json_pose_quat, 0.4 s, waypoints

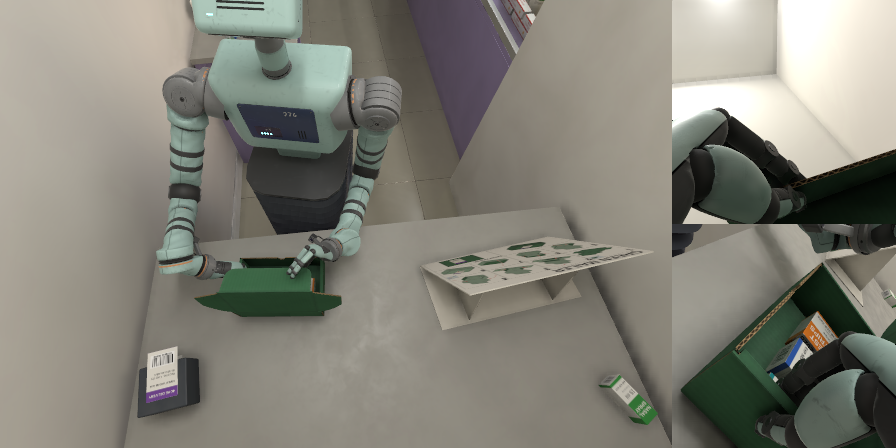R 431 -97 862, 5 1 -100, -17 99 0, 3, tips 14 32 104, 18 47 105, 6 48 105. L 437 83 1006, 84 -54 2, 2 -1 -100, 0, tips 10 -35 104, 18 -43 106, 3 -49 107. Base. Camera 627 245 1713, -42 -10 -90, -15 99 -4
{"right": {"position": [0.431, -0.097, 0.862], "rotation": [0.025, -0.084, 0.996, 0.003], "gripper": 0.003, "thumb": [0.014, 0.032, 0.104], "index": [0.018, 0.047, 0.105], "middle": [0.006, 0.048, 0.105]}, "left": {"position": [0.437, 0.083, 1.006], "rotation": [0.345, -0.333, 0.614, -0.627], "gripper": 0.000, "thumb": [0.010, -0.035, 0.104], "index": [0.018, -0.043, 0.106], "middle": [0.003, -0.049, 0.107]}, "base": [0.000, 0.000, 0.000]}

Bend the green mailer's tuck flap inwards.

{"right": {"position": [0.433, -0.097, 0.862], "rotation": [0.024, -0.084, 0.996, 0.002], "gripper": 0.007, "thumb": [0.014, 0.029, 0.104], "index": [0.018, 0.050, 0.105], "middle": [0.006, 0.050, 0.105]}, "left": {"position": [0.439, 0.085, 1.016], "rotation": [0.296, -0.383, 0.633, -0.604], "thumb": [0.010, -0.034, 0.104], "index": [0.018, -0.044, 0.106], "middle": [0.003, -0.051, 0.107]}}
